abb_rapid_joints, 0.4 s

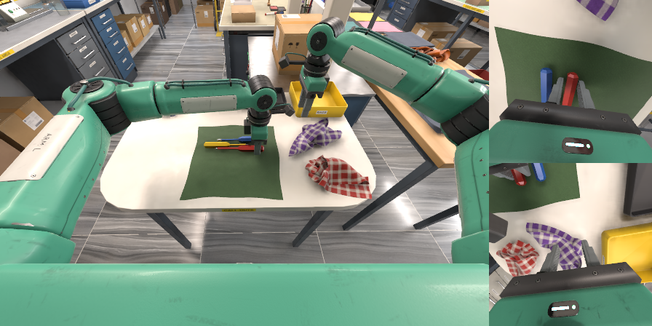R joints 89 37 -79 88 89 -100 -39, 651 -201 113, -1 0 -100, 100 0 -1, 45. L joints 88 12 -92 92 88 -87 -11, 559 -45 17, 1 0 -100, -100 0 -1, 29. Torso joints 519. Base. Head 0 52. Camera 131 -1 482, 61 0 -79, 0 -100 0
T_ROB_R: MoveAbsJ [89.2,36.6,-79.0,87.9,89.1,-100.3,-39.0], vmax, fine, tool0;
T_ROB_R: g_MoveTo 44.8;
T_ROB_L: MoveAbsJ [88.2,12.4,-92.4,91.6,87.6,-86.9,-10.6], vmax, fine, tool0;
T_ROB_L: g_MoveTo 28.8;
Set_torso [518.9];
Set_base [0.0,0.0,0.0];
Set_head [0.0,52.0];

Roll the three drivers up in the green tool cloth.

T_ROB_L: MoveAbsJ [88.4,12.4,-92.3,91.6,87.8,-87.1,-10.6], vmax, fine, tool0;
